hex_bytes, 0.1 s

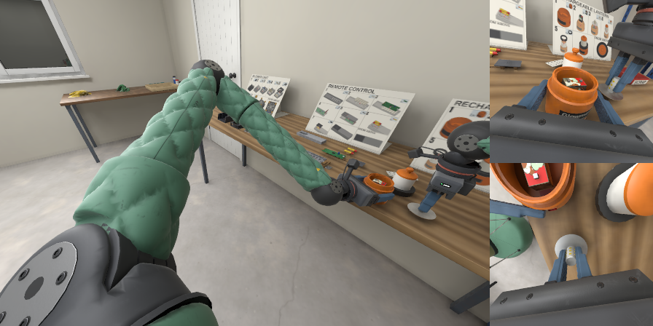R 526 380 357, 0 100 0, 77 0 64, 17. L 438 384 443, 95 17 27, 27 0 -96, 83. Base. Camera 426, 0 54 84, 100 1 0

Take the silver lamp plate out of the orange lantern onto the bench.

80180083D800800800FFF800800800800800800552800800800
